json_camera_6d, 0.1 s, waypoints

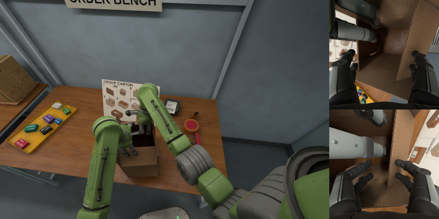R -113 92 756, -19 61 77, -17 -79 59, 52, tips 18 -36 147, 18 33 146, -18 36 146, -18 -35 146. L -163 144 681, 6 30 95, 16 94 -31, 126, tips 19 72 148, 18 -74 147, -18 -74 147, -18 74 146. Base. Camera 892, 0 -64 -77
{"right": {"position": [-0.113, 0.092, 0.756], "rotation": [-0.967, 0.023, -0.255, -0.174, -0.789, 0.589], "gripper": 0.052, "thumb": [0.018, -0.036, 0.147], "index": [0.018, 0.033, 0.146], "middle": [-0.018, 0.036, 0.146], "ring": [-0.018, -0.035, 0.146]}, "left": {"position": [-0.163, 0.144, 0.681], "rotation": [0.985, -0.175, -0.005, 0.165, 0.936, -0.310], "gripper": 0.126, "thumb": [0.019, 0.072, 0.148], "index": [0.018, -0.074, 0.147], "middle": [-0.018, -0.074, 0.147], "ring": [-0.018, 0.074, 0.146]}, "base": [0.000, 0.000, 0.000]}

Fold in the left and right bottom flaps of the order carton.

{"right": {"position": [-0.112, 0.107, 0.763], "rotation": [-0.969, 0.021, -0.248, -0.176, -0.760, 0.626], "gripper": 0.050, "thumb": [0.018, -0.036, 0.147], "index": [0.018, 0.031, 0.147], "middle": [-0.018, 0.036, 0.147], "ring": [-0.018, -0.036, 0.147]}, "left": {"position": [-0.166, 0.144, 0.707], "rotation": [0.984, -0.180, -0.004, 0.165, 0.911, -0.379], "gripper": 0.126, "thumb": [0.019, 0.072, 0.148], "index": [0.018, -0.074, 0.147], "middle": [-0.018, -0.074, 0.147], "ring": [-0.018, 0.074, 0.147]}, "base": [0.000, 0.000, 0.000]}
